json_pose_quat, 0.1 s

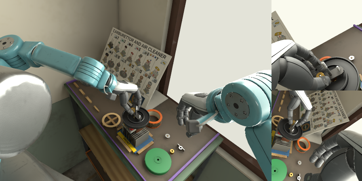R 401 -304 265, 0 0 -100, 84 54 0, 23, tips 15 28 124, 23 65 125, 7 65 126. L 485 -110 164, -5 -24 -97, -93 37 -4, 9, tips 23 -36 123, 24 -62 124, 5 -60 123. Base. Camera 82 -282 620, 71 28 -64, 40 -92 4
{"right": {"position": [0.401, -0.304, 0.265], "rotation": [0.001, -0.478, -0.879, 0.001], "gripper": 0.023, "thumb": [0.015, 0.028, 0.124], "index": [0.023, 0.065, 0.125], "middle": [0.007, 0.065, 0.126]}, "left": {"position": [0.485, -0.110, 0.164], "rotation": [0.088, 0.554, -0.823, 0.086], "gripper": 0.009, "thumb": [0.023, -0.036, 0.123], "index": [0.024, -0.062, 0.124], "middle": [0.005, -0.060, 0.123]}, "base": [0.000, 0.000, 0.000]}

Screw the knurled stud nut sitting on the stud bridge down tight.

{"right": {"position": [0.400, -0.304, 0.265], "rotation": [0.001, -0.478, -0.879, 0.000]}, "left": {"position": [0.484, -0.112, 0.165], "rotation": [0.064, 0.740, -0.661, 0.105], "gripper": 0.010, "thumb": [0.023, -0.037, 0.123], "index": [0.024, -0.061, 0.124], "middle": [0.005, -0.061, 0.124]}}
